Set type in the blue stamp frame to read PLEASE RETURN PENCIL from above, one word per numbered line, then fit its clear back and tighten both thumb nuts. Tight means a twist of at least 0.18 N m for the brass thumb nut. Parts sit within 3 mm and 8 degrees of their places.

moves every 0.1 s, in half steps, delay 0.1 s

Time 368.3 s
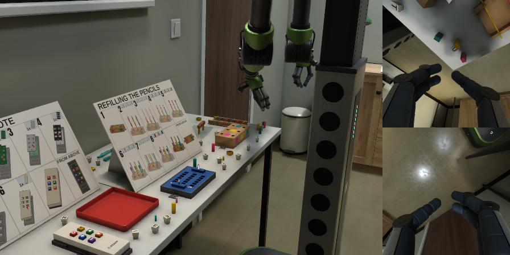C518 R637607765500600500413500451018t500482646i512517646m488517647e605553671 L579618700539591490479520596017t500518646i512484646m488484646e555544604

R503516497e501518502 L503516497e501518502
R503528497e501530502 L503528497e501530502
R501530497e501534502 L501532497e501532502
R499520498e501524502 L499522498e501524502
R499508498
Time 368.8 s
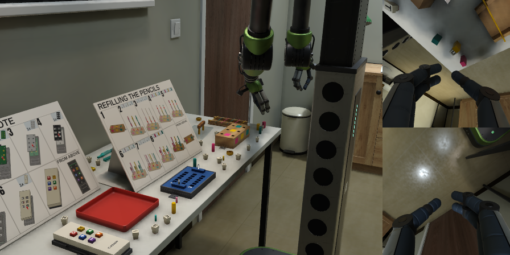C518 R637611765500600500413500451018t500482646i512517646m488517647e605556671 L579623700539591490479520596017t500518646i512484646m488484646e555548604

hold
hold
L501526497502504504500
L502550499501510506500
L502560499501510506500
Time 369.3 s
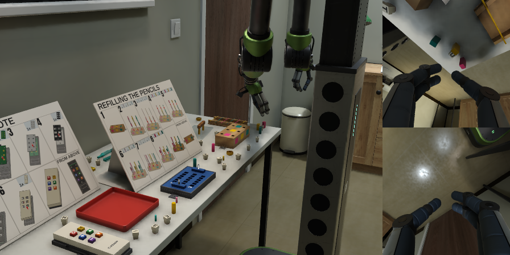C518 R637612765500600500413500451018t500482646i512517646m488517647e605558671 L579625700539592490480519596017t500518646i512484646m488484646e555549604

L500550500
L500530500
L501514497501502502500
hold
hold
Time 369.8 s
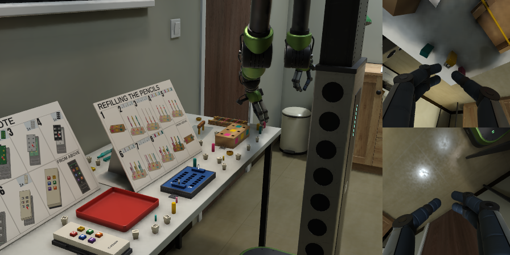C518 R636612765500600500413500451018t500482646i512517646m488517647e605558671 L579633700536593488483519597017t500518646i512484646m488484646e555547609

hold
L499504498
L499510498502498499500
L499514498
L499516498
L499518498
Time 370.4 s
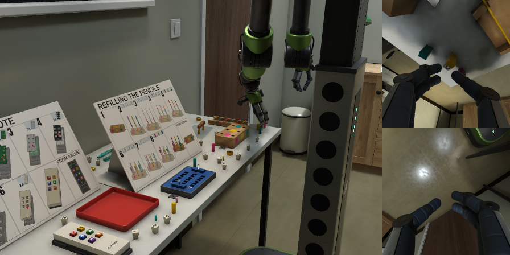C518 R636612765500600500413500451018t500482646i512517646m488517647e605558671 L579635700536593489483518597017t500518646i512484646m488484646e555547609

L501518497
L501512497
L502506499
hold
hold
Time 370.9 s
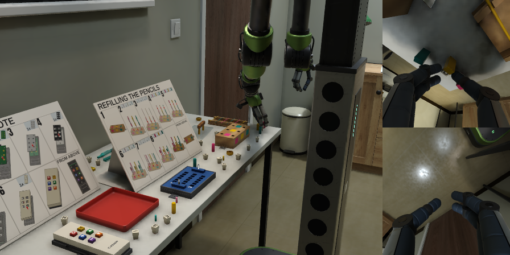C518 R636612765500600500413500451018t500482646i512517646m488517647e605558671 L579638700536593489483518597017t500518646i512484646m488484646e555546611

hold
Lt500495499i500503500m500503500
Lt500494499i500504500m500504500
Lt500495500m500504500
Lt500496500i500504500m500504500
Lt500501500i500499500m500504500
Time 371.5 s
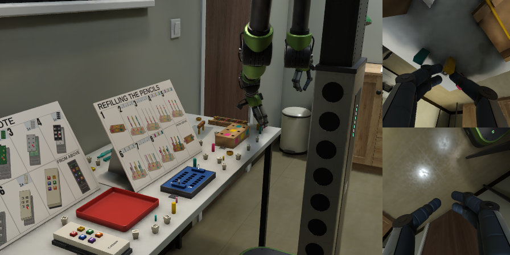C518 R636612765500600500413500451018t500482646i512517646m488517647e605558671 L579638700536593489483518597010t500513645i512486647m488487646e556545611

Lm500504500
Lm500504500
Lm500504500
Lm500504500
Lt500499500i500501500m500501500
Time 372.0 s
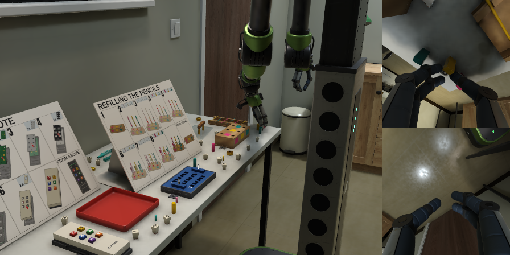C518 R636612765500600500413500451018t500482646i512517646m488517647e605558671 L579638700536593489483518597009t500514645i512485647m488492646e556545611

Lt500496499i500504499m500502499
Lt500496500i500505500m500502500
Lt500498500i500502500
Lt500499499i500502499
Lt500497498i500503498m500502499
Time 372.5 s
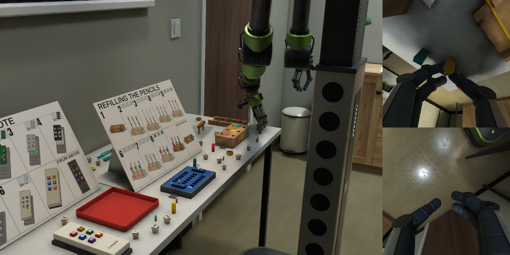C518 R636612765500600500413500451018t500482646i512517646m488517647e605558671 L579638700536593489483518597005t500512645i512486647m488495646e556545611

Lt500496498i500505498m500503498
Lt500496499m500503499
hold
L501496497m500501500
L501488497t500497499m500499500
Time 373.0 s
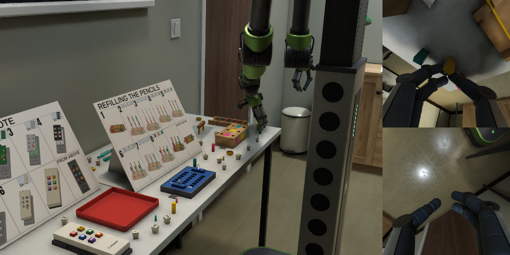C518 R637612765500600500413500451018t500482646i512517646m488517647e605558671 L579638700536593489483518597003t500512645i512486646m488497646e556545611

L503476497t500498499i500504499
L503458497
L499446494497496499500
L488440479483474497500m500501500
L476442463467450495500
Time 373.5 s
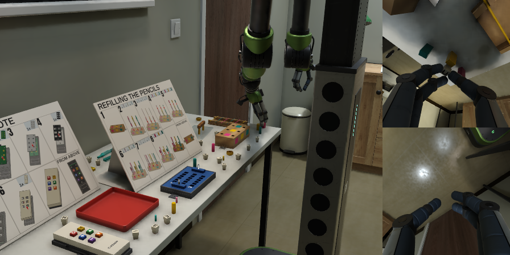C518 R636612765500600500413500451018t500482646i512517646m488517647e605558671 L579633700536593489482518597003t500512645i512486647m488496646e555547608

L465458443456432496500
L459474431455422499500
L458490423455418503500t500497499i500505498
L458496423458416504500
L458498423460416508500
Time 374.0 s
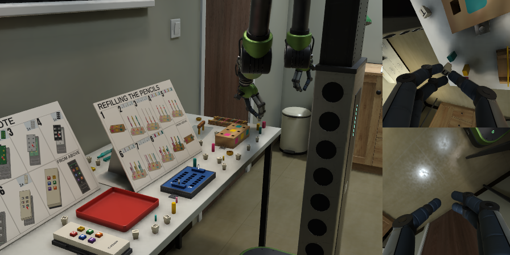C518 R636612765500600500413500451018t500482646i512517646m488517647e605558671 L573625689544588484444541572003t500512645i512486647m488497646e553551601

L458500424462414509500m500501499
L460500424465414510500
L460502424467412509500
L460500424468412508500
L460500424471412509500
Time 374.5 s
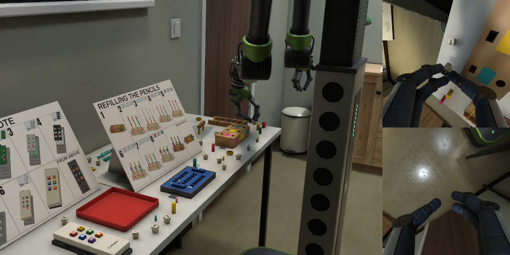C518 R637612765500600500413500451018t500482646i512517646m488517647e605558671 L564625674549587490414550515003t500512645i512487646m488498645e552554592

L462500423473412508500
L461500421477412506500
L461500421480410505500
L460500419482410504500
L460500419486408502500
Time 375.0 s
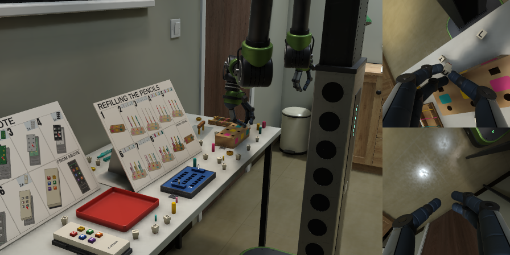C518 R636612765500600500413500451018t500482646i512517646m488517647e605558671 L556625659546589505423543452003t500512645i512487646m488498645e550557579

L460500419490408502500
L461500421492408502500m500499501
L462500423494408501500
L463500425495408498500
L466500426495408498500m500501499
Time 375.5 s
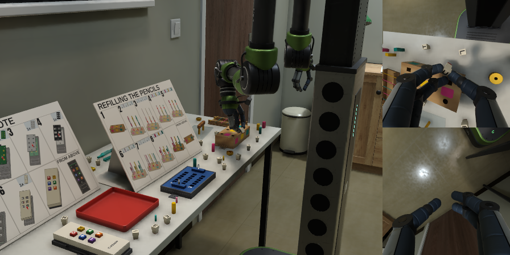C518 R636612765500600500413500451018t500482646i512517646m488517647e605558671 L547625644534590526470536412003t500512645i512487646m488497645e552558561

L466500426490408498500
L466498427488408497500
L465498430485408496500
L466498432484408494500m500500501
L467500434482410495500
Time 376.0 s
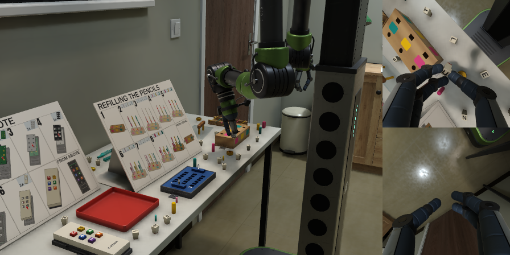C518 R637612765500600500413500451018t500482646i512517646m488517647e605558672 L539625629514592536532530410002t500512645i512487646m488498645e559557546

L467500434481410493500
L467500434479410492500
L465498435477410493500
L465500435474410492500
L464500437474410492500
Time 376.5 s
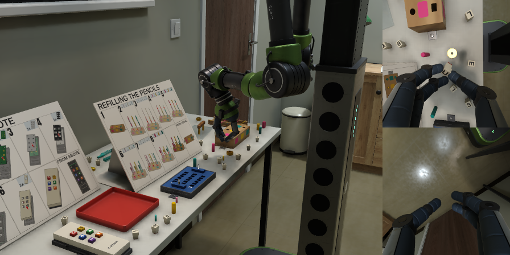C518 R637612765500600500413500451018t500482646i512517646m488517647e605558672 L531625616498596526582517446003t500512645i512487646m488498646e568554542

L465500435473412490500
L463498435473412490500
L463498434473412490500
L460500433473412490500
L459500431473412490500
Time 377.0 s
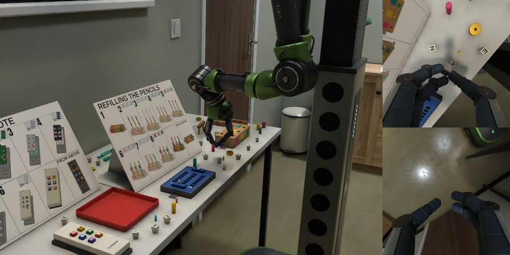C518 R637612765500600500413500451018t500482646i512517646m488517647e605558672 L523625602494600504600505504003t500512645i512487646m488498646e575554545

L458500429471412489500
L458500429473414488500m500501499
L458500429473416488500
L458500429473418490500
L457500427474418492500
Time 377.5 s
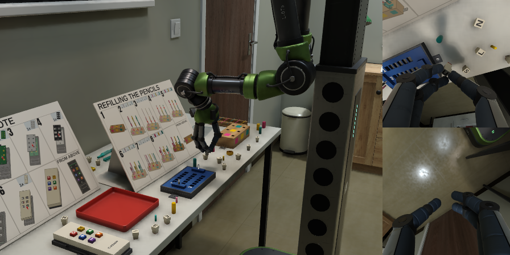C518 R637612765500600500413500451018t500482646i512517646m488517647e605558672 L515625587507599485579504561002t500512645i512487646m488498645e576555554

L457500425475416494500
L456502424477414498500
L454508424478412499500
L455518426478414501500
L465526439483428501500
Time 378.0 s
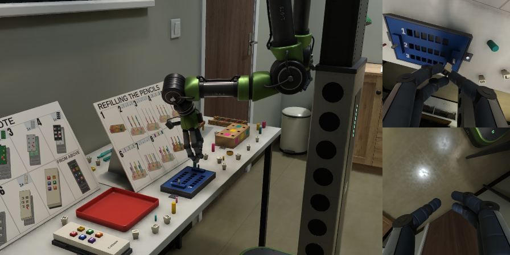C518 R637612765500600500413500451018t500482646i512517646m488517647e605558672 L506625572524594477530515594002t500512645i512487646m488499645e572556562

L477530455489446501500
L491528476494468501500
L497522488
L500514496
hold
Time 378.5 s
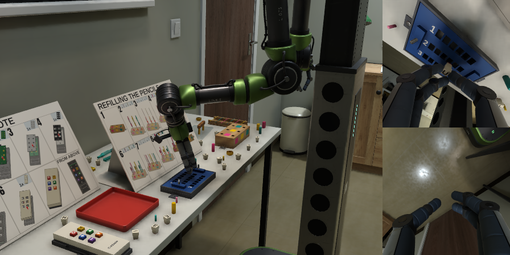C518 R636612765500600500413500451018t500482646i512517646m488517647e605558672 L501630564532593481493523597002t500512645i512487646m488499645e568557565

hold
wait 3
L502500499
L501500502
hold
hold
